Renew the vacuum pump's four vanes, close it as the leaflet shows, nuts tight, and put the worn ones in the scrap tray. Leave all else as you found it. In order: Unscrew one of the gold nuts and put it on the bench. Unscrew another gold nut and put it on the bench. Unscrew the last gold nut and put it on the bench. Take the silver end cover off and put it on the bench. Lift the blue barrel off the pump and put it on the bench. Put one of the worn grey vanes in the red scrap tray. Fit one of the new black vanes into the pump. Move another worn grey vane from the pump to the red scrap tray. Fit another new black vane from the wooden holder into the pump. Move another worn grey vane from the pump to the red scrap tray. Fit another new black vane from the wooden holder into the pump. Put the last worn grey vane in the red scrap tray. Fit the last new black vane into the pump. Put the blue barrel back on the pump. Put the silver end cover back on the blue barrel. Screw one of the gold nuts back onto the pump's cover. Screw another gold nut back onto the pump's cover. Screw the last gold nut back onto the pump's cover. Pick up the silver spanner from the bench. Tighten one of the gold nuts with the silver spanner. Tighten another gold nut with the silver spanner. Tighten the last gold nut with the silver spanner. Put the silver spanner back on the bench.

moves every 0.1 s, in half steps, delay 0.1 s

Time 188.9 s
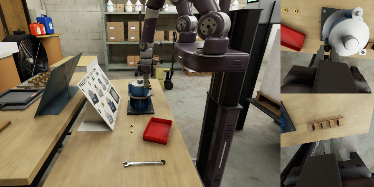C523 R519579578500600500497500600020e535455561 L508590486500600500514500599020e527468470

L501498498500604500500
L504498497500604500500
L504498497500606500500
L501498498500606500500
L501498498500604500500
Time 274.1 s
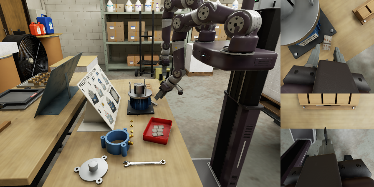C523 R548603575500600500478500598003e555476569 L529622508451583526564514576042e558505494

L501500498500500500496
L496512503
L488524505502502501500
L486530506
L486528506502502501500
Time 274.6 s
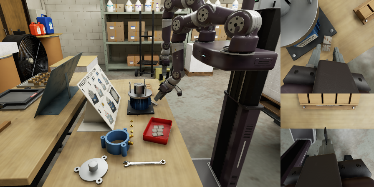C523 R548603575500600500478500598003e555476569 L528625509451583526564514576038e557508493

L488520505
L493514505
L494512504
L495510502
L498506499
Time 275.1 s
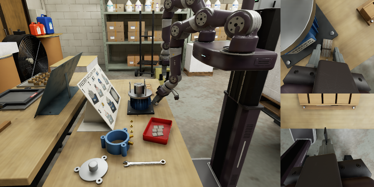C523 R548603575500600500478500598003e555476569 L524631511451583527565514575038e555515492

hold
hold
L501500498500502500462
hold
L501500498500500500500
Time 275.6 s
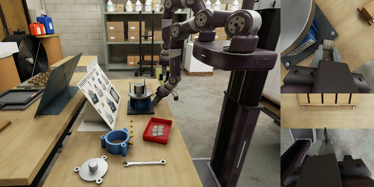C523 R548603575500600500478500598003e555476569 L524632511451583527565514574027e555515492

hold
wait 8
R504480497 L510480494
R500462496 L519462489
R493456483500496500500 L524454488
R484460465500492500500 L524456483
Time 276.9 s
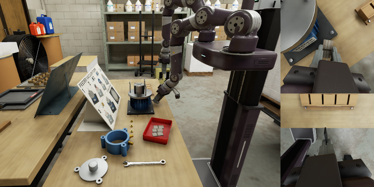C523 R548598575499600500478500597003e555472568 L526627510451583527565514575027e556511492

R469462442500486500500 L522462471501496498500
R457464422500480500500 L520468452502492496500
R450466412499478502500 L519478422503486490500
R451466410497478501500 L519484400504480488500
R452466413498478499500 L520488394504478488500
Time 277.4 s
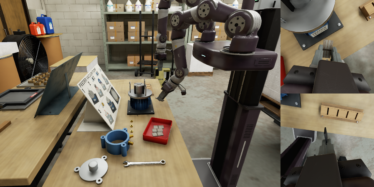C523 R537587557500600501462499593003e547462553 L532618496454585525560509580027e554501490

R453470416498478499500 L519490395504478488500
R454470414497478501500e484480429 L511492394504480488500
R452468413497478501500e507480425 L503494392504480488500
R451460394495476502500e513478417 L492498393503480490500
R450464399497476501500 L476500392502482492500
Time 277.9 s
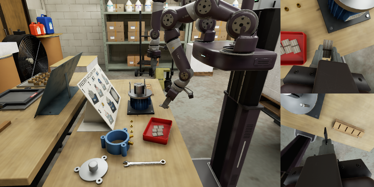C523 R522578535500600501444499583003e540454534 L534616467459589520544500590027e539501470

R448482408498478499500 L469504392502484492500
R447492410498478499500 L467504396502484492500
R451504419497480501500 L467504398502482492500
R462514434497484501500 L467504398500482491500
R478522460499490502500 L467502398499484493500
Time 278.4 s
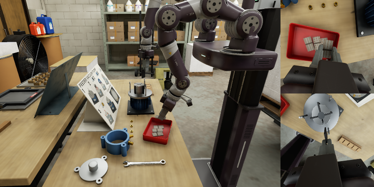C523 R508577510501600500428500570003e538457514 L524618434464592515527495596027e528498424

R494526486 L469502401499484493500
R502518501 L481500436
L493498478498496499500
R503500504
R501500503
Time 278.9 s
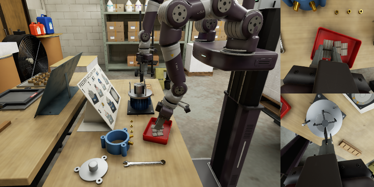C523 R507581508500600500427500569003e536460513 L520619420466593513520494598027e530496410

hold
hold
R502498501 L501500503
R502498505 L500500504
hold
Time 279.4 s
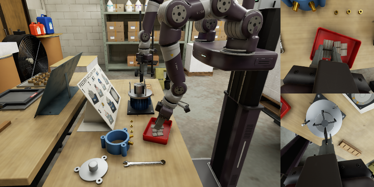C523 R506581508500600500427500568003e535460513 L519619420466593512519494598027e530497411

hold
hold
hold
R503502499 L502518505500496500500
R504504500 L504538511500492500500
R504506502 L504544513500492500500
